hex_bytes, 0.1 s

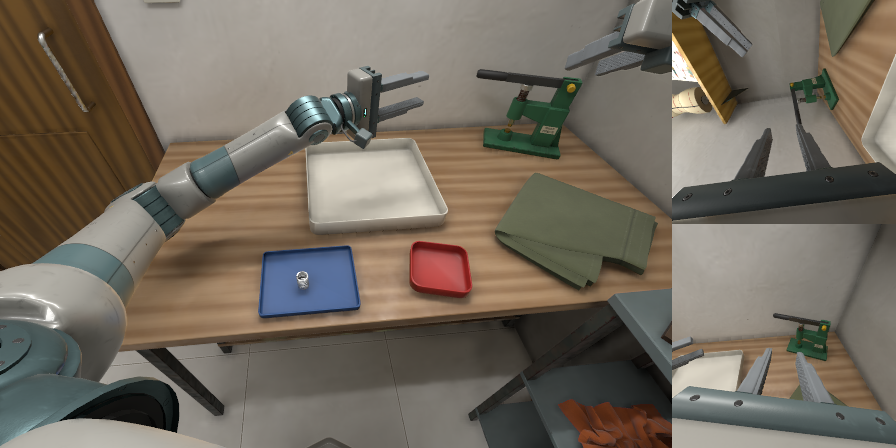R 434 205 566, 0 57 82, 99 13 -10, 44. L 174 291 661, 87 -1 50, 0 100 0, 44. Base. Head 22 47. Camera 538, 0 73 68, 100 0 0

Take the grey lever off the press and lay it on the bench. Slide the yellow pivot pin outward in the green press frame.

8027FB815800800800A7C7EF80C805800800800A788F58A3796800800
